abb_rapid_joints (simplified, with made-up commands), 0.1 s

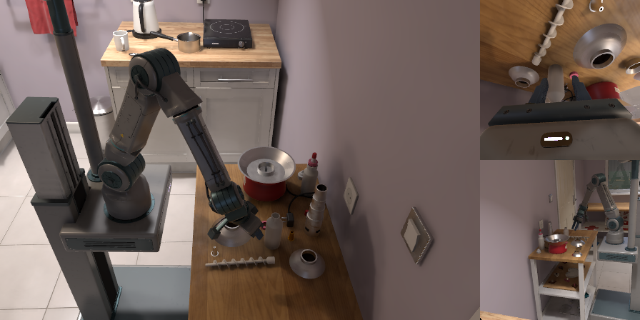R joints 16 19 -20 126 54 42 60, 462 -146 113, 35 30 -89, -67 74 -1, 48. Torso joints 492. Base. Camera 383 -883 975, 3 78 -63, 100 -1 4
MoveAbsJ [15.9,18.8,-19.9,126.3,53.8,42.1,60.0], v10, fine, tool0;
g_MoveTo 48.0;
Set_torso [492.5];
Set_base [0.0,0.0,0.0];

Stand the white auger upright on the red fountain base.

MoveAbsJ [17.1,19.0,-19.1,129.1,62.8,36.8,59.7], v150, fine, tool0;
